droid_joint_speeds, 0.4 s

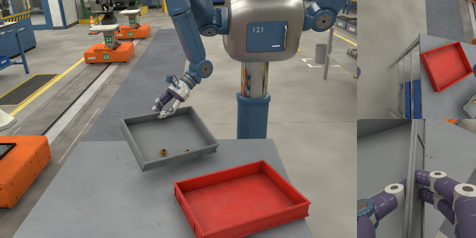R joints 134 23 140 42 72 78, 443 -418 141, 46 -67 -58, -78 -62 9, 0, tips 0 -11 146, 12 4 145, -12 9 146. L joints 168 18 104 22 -23 67, 644 234 422, 66 -33 -67, -6 -92 39, 126, tips 0 75 145, 12 -74 147, -12 -74 147. Torso joints 830. Camera 1503 -244 621, -90 -9 -42, -7 100 -6

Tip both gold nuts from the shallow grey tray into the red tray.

[0.35, -0.19, -0.10, -0.28, -0.41, -0.90, 1.00, 0.000, 0.000, 0.000, 0.000, 0.000, 0.000, 0.000, 0.000, 0.000, 0.00, 0.00, 0.00, 0.00, 0.00, 0.00, 0.00, 0.000, 0.000, 0.000, 0.000, 0.000, 0.000, 0.000, 0.000, 0.000, 0.000]
